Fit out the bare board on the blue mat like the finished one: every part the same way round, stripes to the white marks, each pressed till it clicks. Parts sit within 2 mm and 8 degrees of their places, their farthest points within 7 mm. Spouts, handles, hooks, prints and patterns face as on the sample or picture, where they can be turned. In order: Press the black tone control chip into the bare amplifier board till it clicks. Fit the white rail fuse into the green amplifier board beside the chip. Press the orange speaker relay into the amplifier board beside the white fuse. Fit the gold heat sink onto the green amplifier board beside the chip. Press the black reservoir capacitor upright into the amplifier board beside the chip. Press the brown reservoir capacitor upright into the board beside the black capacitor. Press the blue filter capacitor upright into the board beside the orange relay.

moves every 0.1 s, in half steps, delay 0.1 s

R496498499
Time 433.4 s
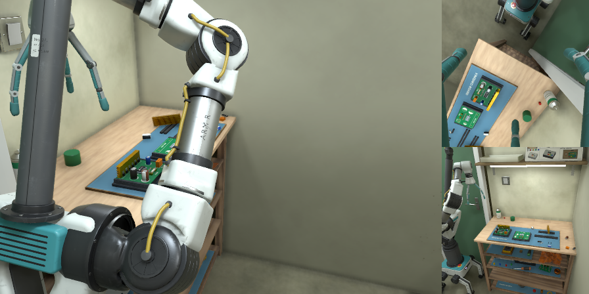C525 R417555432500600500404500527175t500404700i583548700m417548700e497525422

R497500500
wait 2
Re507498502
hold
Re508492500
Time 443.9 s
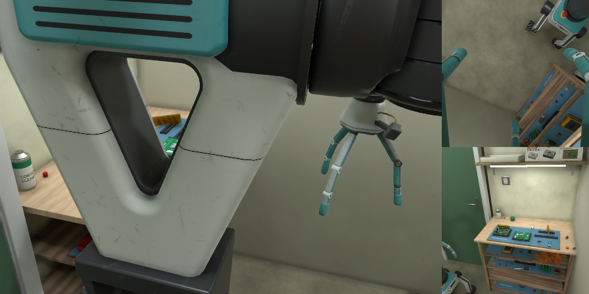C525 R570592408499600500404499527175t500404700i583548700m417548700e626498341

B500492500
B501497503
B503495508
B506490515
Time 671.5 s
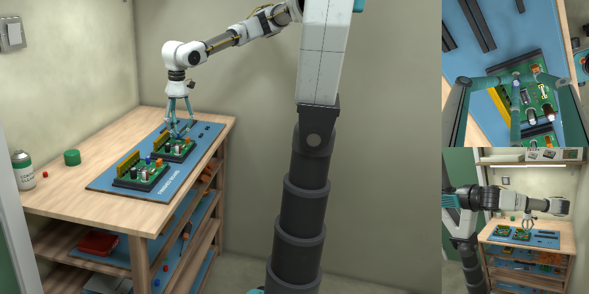C525 R463622550500600498540498409009t500491698i509506699m490506699e543525589

hold
R500498497499500499500
R500500497496500496500
R499500499494500494500
R500500500494498494500
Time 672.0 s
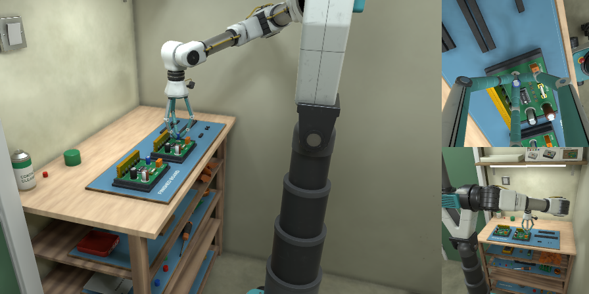C525 R463623550501600496540496409009t500491698i509506699m490506699e543525589

hold
R501498499
hold
Rt500525489i462480478
hold
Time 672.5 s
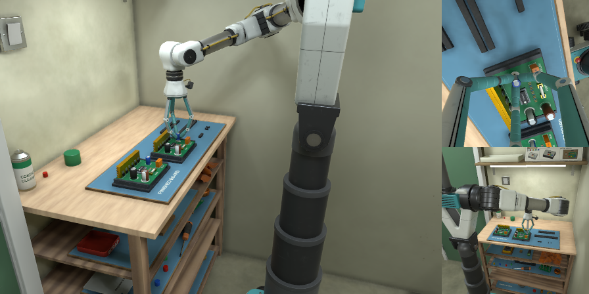C525 R463623550503600494541493409009t500491698i509506699m490506699e542525589

hold
R501498499
R501500499
R501502499
R501504499
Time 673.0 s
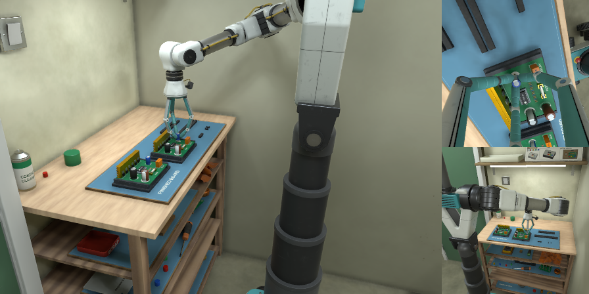C525 R463623550503600494541493409009t500491698i509506699m490506699e542525589

R501506499
R503508497
R503510497
R503510497
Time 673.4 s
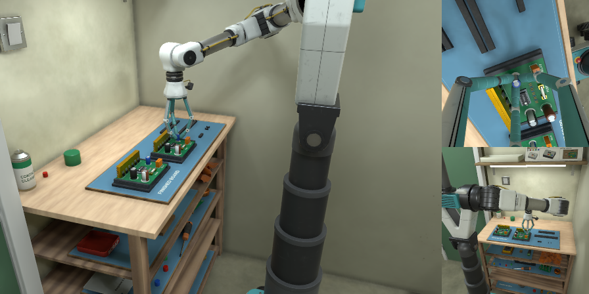C525 R463624550503600494541493409008t500492698i509506699m490506699e542526589

R503512497
R503514497t500524490i463480479m538481479
hold
hold
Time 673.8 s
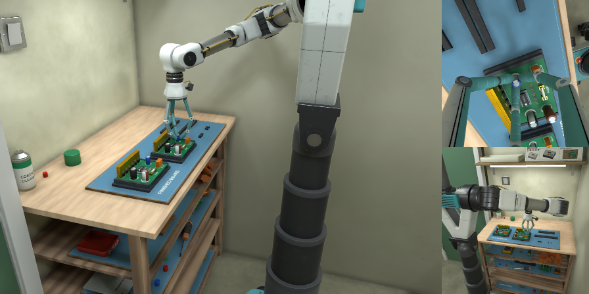C525 R463625550503600494541493409008t500491698i509506699m490506698e542526588

hold
R503504497t500518493i471484486m529485486
R503500497t500506498i490495496m510495496
R503498497t500499500i501500500m499500500
R503496497t500499500i501501500m499501500
R503494497t500499500i501501500m499501500
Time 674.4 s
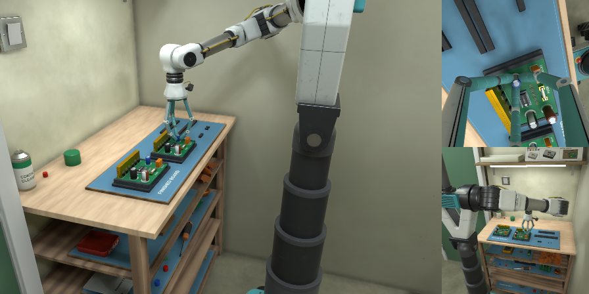C525 R463625550503600494541493409011t500490698i510507699m489507699e542526588

R501492496t500498500i501501500m499501500
R500484497t500497500i502501500m499501500
R500476497
R501464499i502501500e504480507
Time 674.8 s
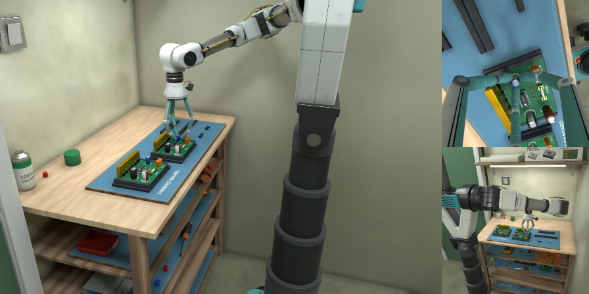C525 R463624550503600494541493409017t500487698i512508699m486508699e542526589

R503458497t500498500i502501500
R503466497t500497501i502500500m499500500
hold
Rt500498501
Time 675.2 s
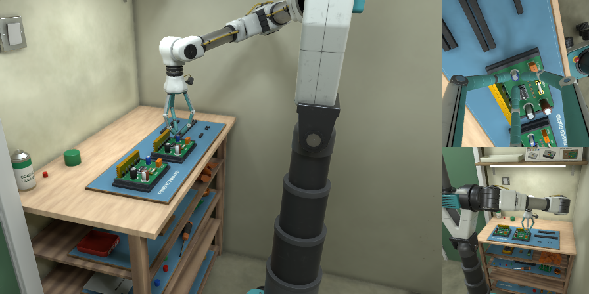C525 R463618550503600494541494409020t500484699i514509699m486509699e543523590

hold
hold
R500486497t500494500i505503500m495503500
R501472496t500488500i510506500m490506500
R506458497t500484500i514508500m486508500
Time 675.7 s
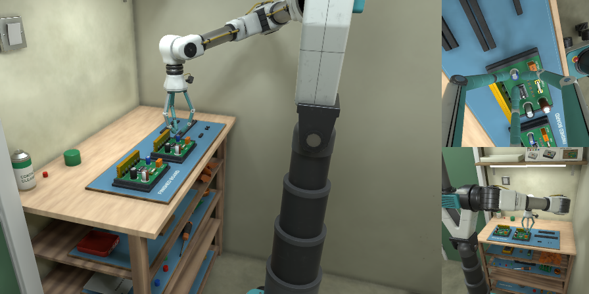C525 R463618550503600494541493409024t500481699i516509699m484509699e543523590

R511448495t500483500i515509500m485509500
R521436493t500484500i516509500m484509500
R528426489t500488500
R534416489
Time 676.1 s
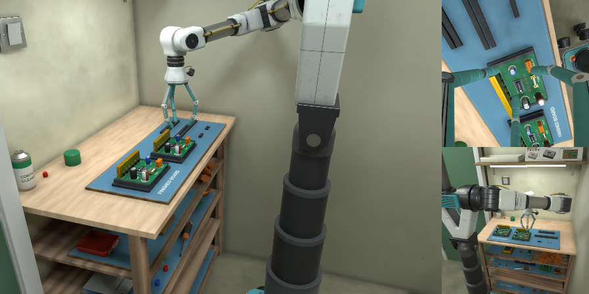C525 R465610550503600494541494409066t500460700i534520699m466520699e545520591

R534418489t500498500
R524440490
R513468493
hold
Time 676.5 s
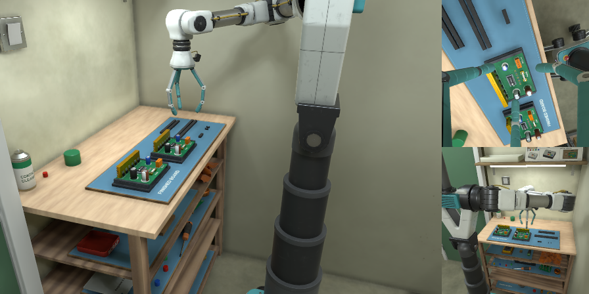C525 R470597549503600494541494409079t500454700i540523699m460523699e550515593

R503496497
hold
hold
hold
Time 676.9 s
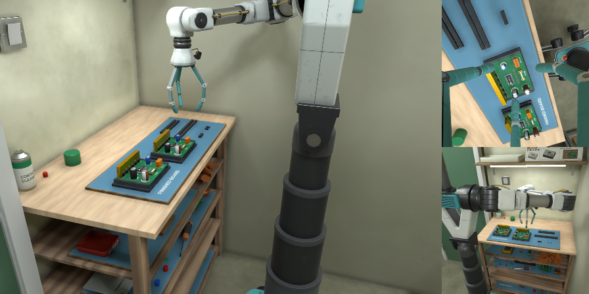C525 R471595548503600494541493409079t500454700i540523699m460523699e550514593

hold
hold
hold
hold
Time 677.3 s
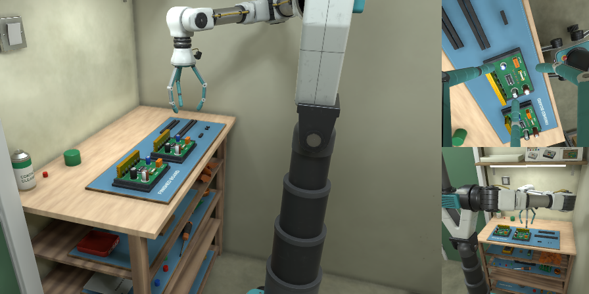C525 R471595548503600494541493409079t500454700i540523699m460523699e550514593

hold
hold
hold
hold
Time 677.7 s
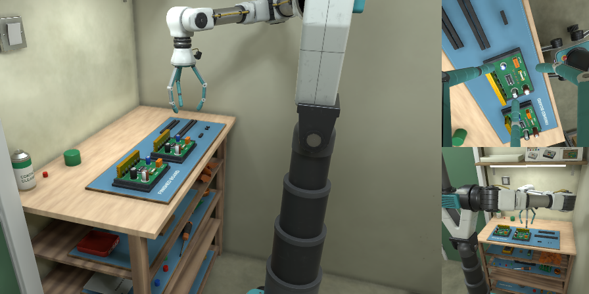C525 R471595548503600494541493409079t500454700i540523699m460523699e550514593

done
